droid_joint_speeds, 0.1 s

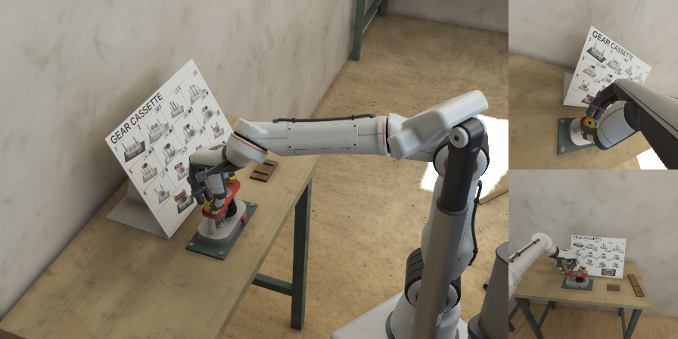R joints -43 -7 107 -49 62 40, 503 302 136, 4 1 -100, 100 0 4, 28, tips 26 41 176, 34 89 177, 8 92 178, -15 60 82, -31 58 74. Torso joints 325. Base. Camera -623 947 1246, 65 -45 -62, -57 -82 -1

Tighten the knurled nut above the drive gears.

[0.11, -0.08, -0.12, 0.21, 0.00, -0.45, 0.74, 0.000, 0.000, 0.000, 0.000, 0.000, 0.000, 0.010, -0.002, 0.001, 0.001, -0.008, 0.025, 0.000, -0.004, 0.021, 0.000, 0.000, 0.000, 0.00]
